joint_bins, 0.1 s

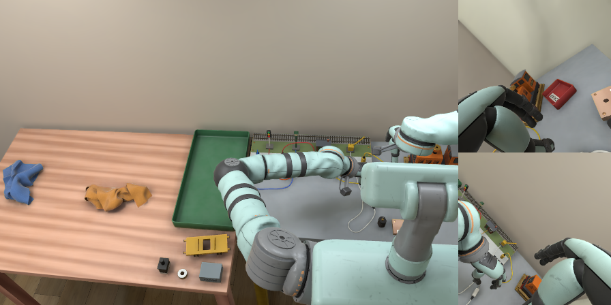R joints 124 52 -90 127 -128 93 -104, 403 -41 327, 0 0 -100, 100 0 0, 81, tips 13 -10 103, 18 89 104, 3 90 105. L joints 70 43 -79 100 80 -28 16, 462 -32 105, 1 -29 -96, -40 88 -27, 27, tips 13 -20 104, 18 -59 105, 4 -59 105. Torso joints 274. Camera -347 192 1236, 62 16 -77, 11 -99 -11

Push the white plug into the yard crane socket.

128 128 128 128 128 128 128 255 128 128 128 128 128 128 128 128 128 131 123 124 126 121 119 131 84 128 128 128 128 128 128 128 128 128 128
